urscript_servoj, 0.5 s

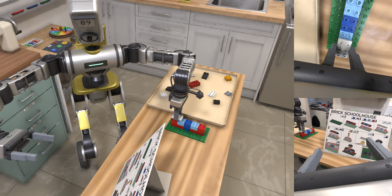R joints 94 46 -87 48 -9 66 -101, 640 -246 213, 40 91 -7, 87 -36 33, 110. L joints 95 53 -80 88 -88 105 81, 482 306 67, 0 0 -100, 72 -70 0, 31. Torso joints 230. Base. Camera 1235 -91 818, -75 25 -61, 31 95 1
servoj([1.6352, 0.8080, -1.5145, 0.8354, -0.1646, 1.1440, -1.7570]) # right
rq_move(0) # right
servoj([1.6568, 0.9314, -1.3902, 1.5319, -1.5286, 1.8252, 1.4123]) # left
rq_move(183) # left
set_torso([0.230])
set_base([0.000, 0.000, 0.0000])

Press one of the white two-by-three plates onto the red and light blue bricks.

servoj([1.6348, 0.8031, -1.5152, 0.8283, -0.1649, 1.1461, -1.7571]) # right
servoj([1.6234, 0.9480, -1.3949, 1.5518, -1.5419, 1.7823, 1.4115]) # left
rq_move(255) # left
set_base([0.000, 0.000, -0.0001])
